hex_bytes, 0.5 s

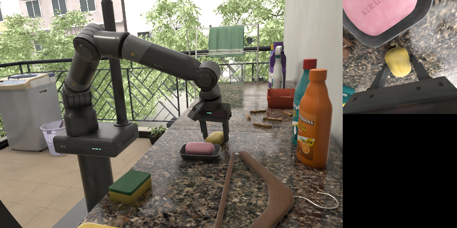R 127 330 834, 12 97 20, -87 0 50, 64. Camera 352, -2 28 96, 100 7 0

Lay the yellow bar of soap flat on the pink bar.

7ED80476480080080D8E8
